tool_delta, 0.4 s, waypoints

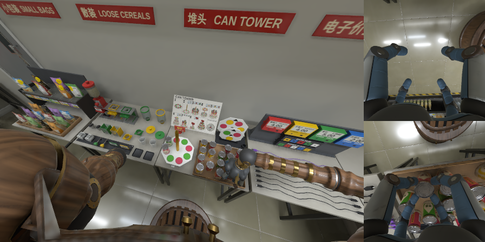R 326 850 249, 1 100 0, -36 1 93, 52, tips 0 -36 179, 36 0 179, 0 36 179, -35 0 179. L -750 907 145, 0 100 0, 89 0 45, 120, tips 0 70 179, 69 0 179, 0 -69 179, -69 0 179. Base. Camera 934, 0 76 65, 100 0 0

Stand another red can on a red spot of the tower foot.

R500500502500501501478t500521490i470500485m500471486r530500485 L500500500500500500501t500500500i500500500m500500500r500500500 B500500500
